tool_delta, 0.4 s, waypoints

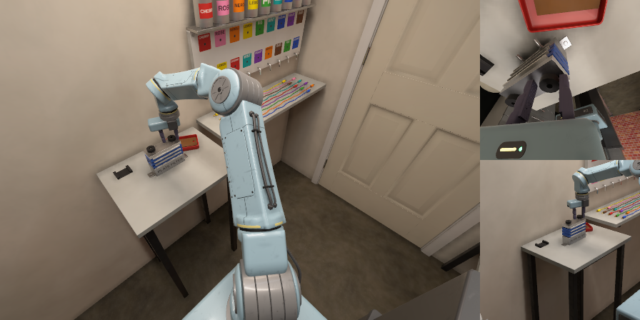R -246 514 663, 0 100 0, 93 0 37, 38. Base. Camera 635, 0 69 72, 100 0 0

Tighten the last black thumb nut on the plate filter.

R499500500500500500463 B500500500
